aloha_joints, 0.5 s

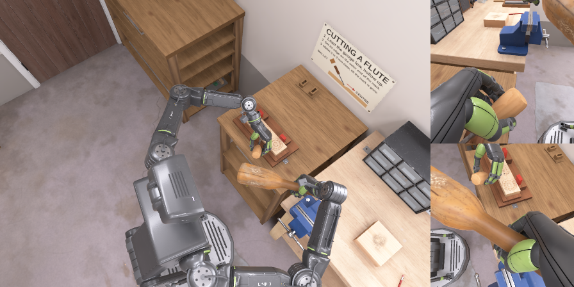R joints 85 26 -69 78 103 -91 2, 478 -63 1086, -48 -8 -88, 45 83 -32, 0, tips 15 50 120, 21 55 125, 5 41 118, -11 43 119, -27 49 109. L joints 66 59 -73 90 123 -61 -20, 455 194 977, -40 -39 -83, -67 74 -2, 32, tips 17 -23 124, 19 -71 125, 4 -69 125, -12 -63 121, -27 -66 109. Torso joints 463. Base. Camera 95 -264 2278, 14 39 -91, 93 -38 -2
[1.148, 1.034, -1.270, 1.577, 2.141, -1.060, -0.354, 0.33, 0.017, -0.023, 0.124, 0.019, -0.071, 0.125, 0.004, -0.069, 0.125, -0.012, -0.063, 0.121, -0.027, -0.066, 0.109, 1.480, 0.460, -1.201, 1.358, 1.793, -1.585, 0.030, 0.00, 0.015, 0.050, 0.120, 0.021, 0.055, 0.125, 0.005, 0.041, 0.118, -0.011, 0.043, 0.119, -0.027, 0.049, 0.109, 0.463, 0.000, 0.000, 0.000]

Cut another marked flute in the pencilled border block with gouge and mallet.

[1.146, 1.034, -1.268, 1.571, 2.143, -1.063, -0.360, 0.18, 0.018, -0.060, 0.110, 0.020, -0.048, 0.118, 0.004, -0.060, 0.123, -0.012, -0.060, 0.120, -0.027, -0.066, 0.109, 1.476, 0.460, -1.192, 1.344, 1.811, -1.588, 0.022, 0.00, 0.020, 0.080, 0.101, 0.019, 0.024, 0.107, 0.005, 0.040, 0.118, -0.011, 0.043, 0.119, -0.027, 0.049, 0.109, 0.463, 0.000, 0.000, 0.000]
